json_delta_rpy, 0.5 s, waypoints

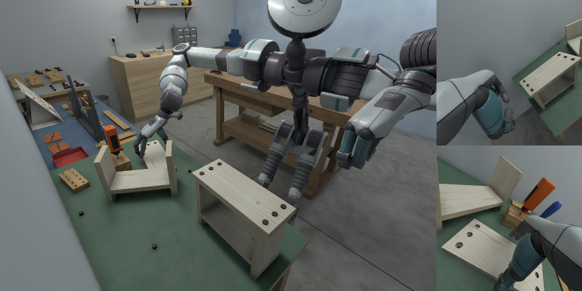R 546 -451 53, 0 -1 -100, 94 -35 0, 119, tips 22 -13 152, 29 126 155, 6 129 155. L 564 340 355, 0 0 -100, -97 26 0, 6, tips 24 -39 133, 26 -78 136, 9 -54 93. Base. Camera 1047 360 646, -65 -54 -53, -64 77 0

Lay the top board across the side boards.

{"right": {"position": {"x": 1.1, "y": 2.8, "z": -25.9}, "rotation": {"roll": 0.6, "pitch": -0.4, "yaw": 0.0}, "thumb": {"thumb_x": -0.1, "thumb_y": -0.1, "thumb_z": 0.4}, "index": {"index_x": 0.0, "index_y": 1.8, "index_z": -0.3}, "middle": {"middle_x": 0.0, "middle_y": -0.5, "middle_z": 0.0}}, "left": {"position": {"x": 0.2, "y": 0.0, "z": -0.1}, "thumb": {"thumb_x": 0.0, "thumb_y": -0.2, "thumb_z": -0.1}, "index": {"index_x": -0.6, "index_y": -0.4, "index_z": 0.0}, "middle": {"middle_x": 0.0, "middle_y": 0.0, "middle_z": 0.1}}, "base": {"forward": 0.1, "left": 0.1, "turn_left": 0.0}}
